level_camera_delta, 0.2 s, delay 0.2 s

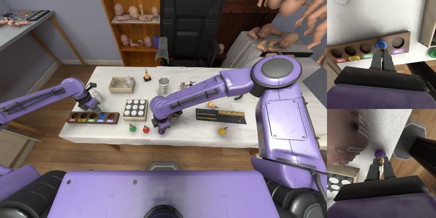R -10 568 233, 0 100 0, 45 0 -89, 16. L -398 564 338, 0 100 0, 92 0 -38, 10. Base. Head 0 58. Camera 652, 0 85 53, 100 0 0

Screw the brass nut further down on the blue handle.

R498501505500496500500 L499500499499501500515 B500500500 E500499
